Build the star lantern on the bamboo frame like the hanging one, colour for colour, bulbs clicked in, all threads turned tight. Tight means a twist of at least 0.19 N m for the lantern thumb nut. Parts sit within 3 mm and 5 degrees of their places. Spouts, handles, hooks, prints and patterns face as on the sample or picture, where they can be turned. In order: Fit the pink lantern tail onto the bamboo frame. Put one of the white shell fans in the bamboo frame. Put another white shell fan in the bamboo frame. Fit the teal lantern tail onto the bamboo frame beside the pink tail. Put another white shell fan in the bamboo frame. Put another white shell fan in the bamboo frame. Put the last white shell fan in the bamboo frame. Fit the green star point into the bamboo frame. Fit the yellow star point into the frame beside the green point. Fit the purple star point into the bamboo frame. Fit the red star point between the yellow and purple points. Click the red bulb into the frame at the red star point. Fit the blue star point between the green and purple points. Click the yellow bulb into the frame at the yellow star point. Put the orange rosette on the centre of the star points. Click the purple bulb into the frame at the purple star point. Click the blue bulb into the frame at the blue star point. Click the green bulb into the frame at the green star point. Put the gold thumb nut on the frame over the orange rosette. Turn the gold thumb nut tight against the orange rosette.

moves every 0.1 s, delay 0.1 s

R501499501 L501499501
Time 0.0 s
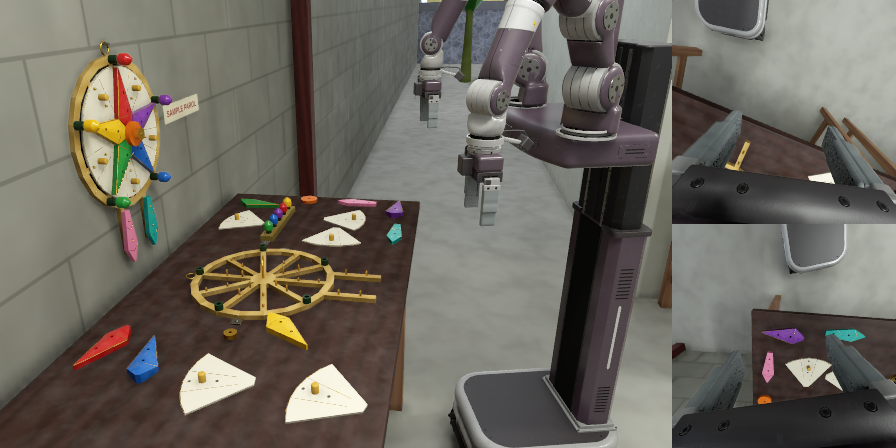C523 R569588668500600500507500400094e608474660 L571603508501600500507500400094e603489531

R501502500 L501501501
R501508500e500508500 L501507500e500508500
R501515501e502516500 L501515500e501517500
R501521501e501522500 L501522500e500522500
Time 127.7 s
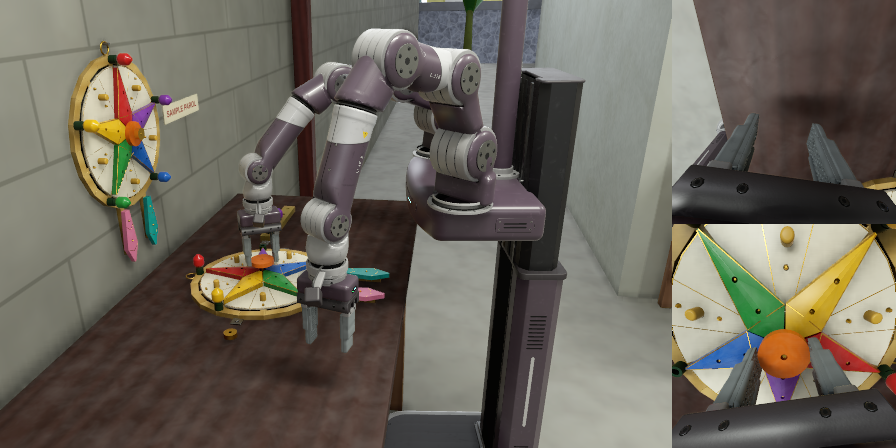C523 R452646551499600500405499467055e501544573 L495641453500600500409500541058e521522475

R501510501
R501509501
hold
R501501501
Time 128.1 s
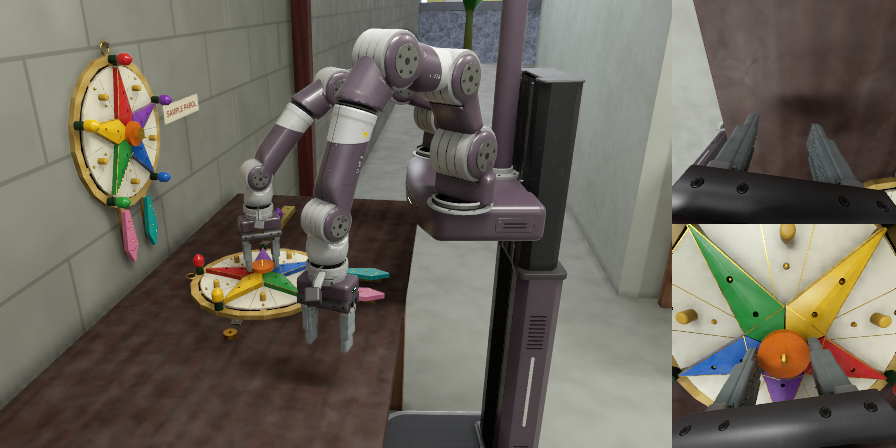C523 R451650551499600500405500467055e500547573 L495641453500600500409500541058e521522475

hold
hold
R501500501500500500513
hold
hold
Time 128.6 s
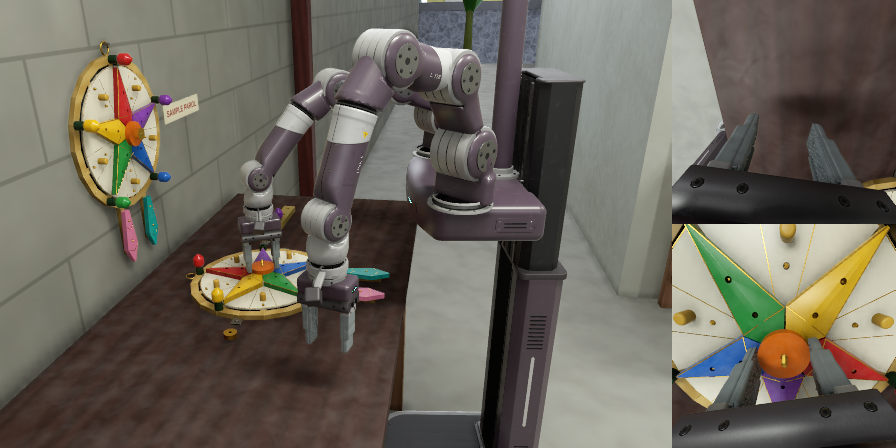C523 R451651551499600500405500467061e500548573 L495641453500600500409500541058e521522475

hold
R501493501
R501483501
R501475509
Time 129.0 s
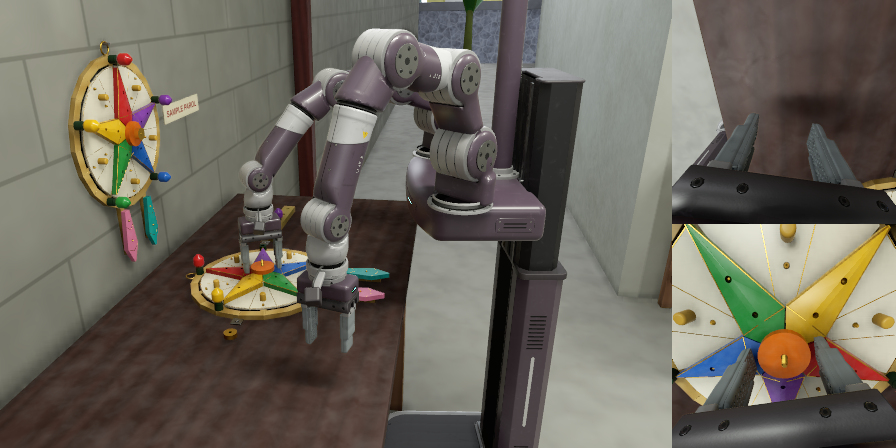C523 R451650551499600500405500467068e500547573 L495641453500600500409500541058e521522475

R501471525
R500476542500500500474
R500490555
R500499561
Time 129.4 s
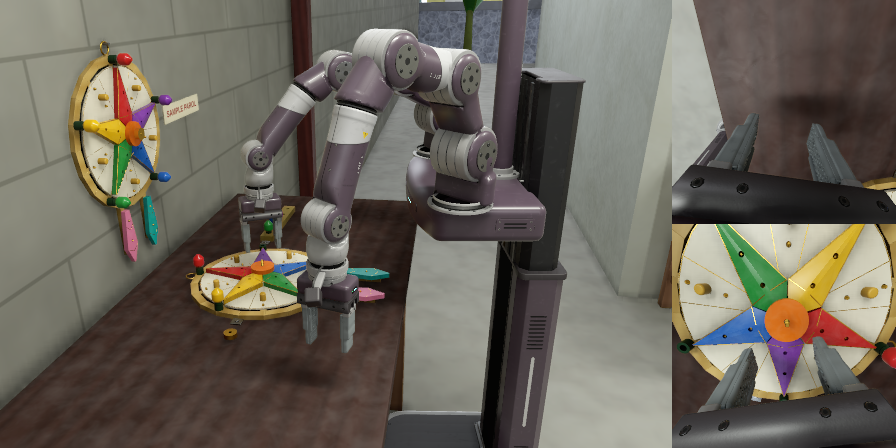C523 R452639561499600500405499467050e502537579 L495641453500600500409500541058e521522475

R500501563
R500501563
R500501563
R500501563
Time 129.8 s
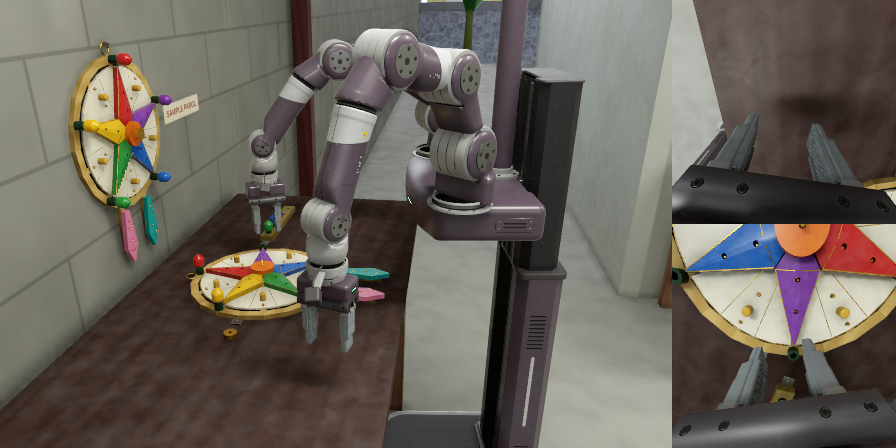C523 R452640587499600499405499468042e501533594 L495641453500600500409500541058e521522475

R500501564
R500502564
R500502564
R500502564
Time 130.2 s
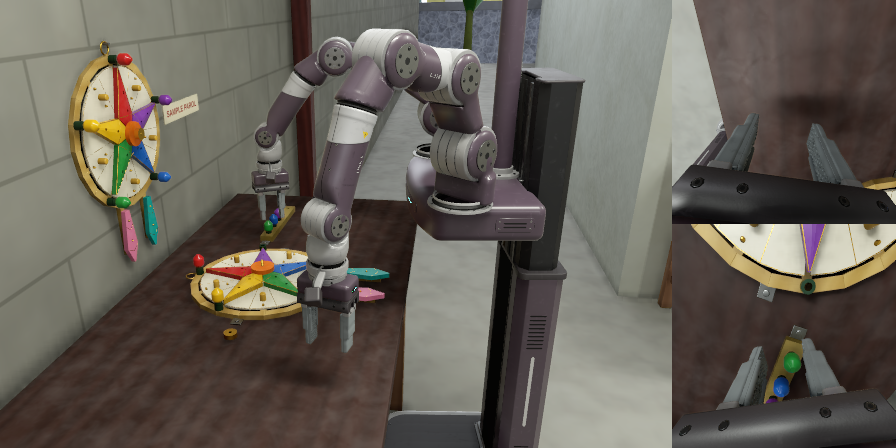C523 R452640614499600499405499467042e500533610 L495641453500600500409500541058e521522475

R500502562
R500501552
R500501539
R500500524501500500500
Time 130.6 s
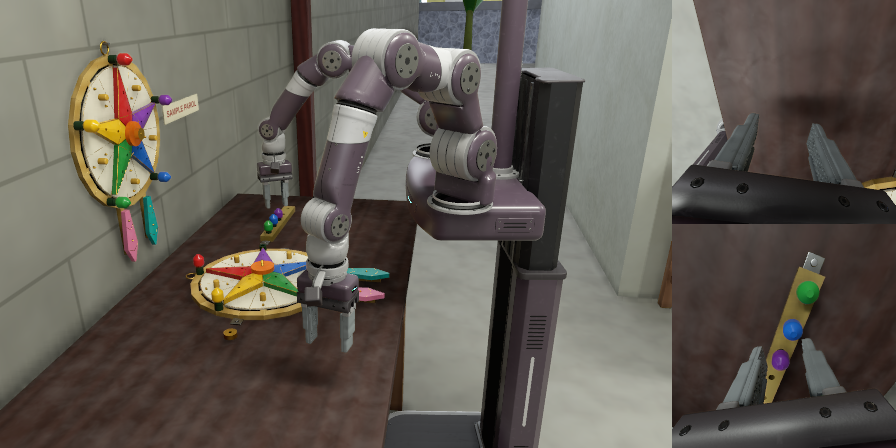C523 R453641637500600499405499468042e501536624 L495641453500600500409500541058e521522475

R501500510
hold
hold
hold
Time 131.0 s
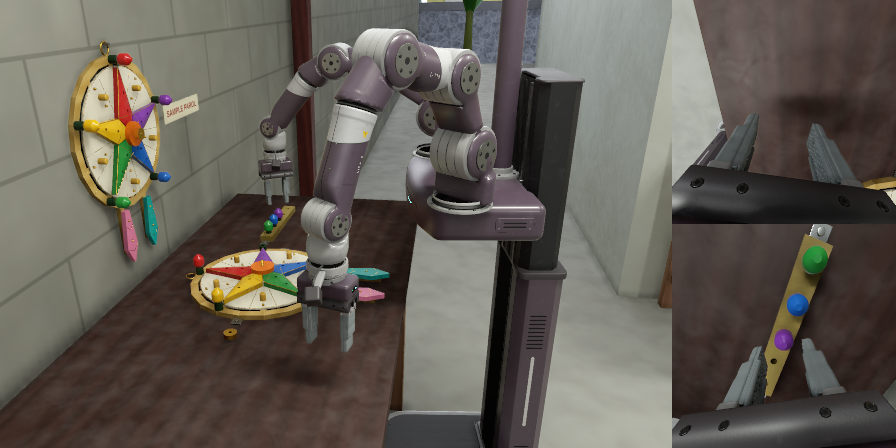C523 R453641646500600500405500467042e501537628 L495641453500600500409500541058e521522475

hold
R501507501
R501515501
R502520500
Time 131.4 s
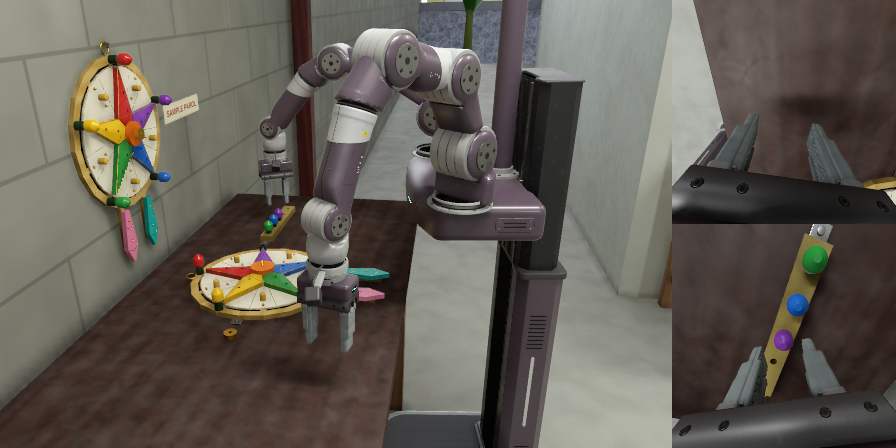C523 R453642646500600500405500467042e501538628 L495641453500600500409500541058e521522475

R501520500
R501518500
R501515500
R501509500
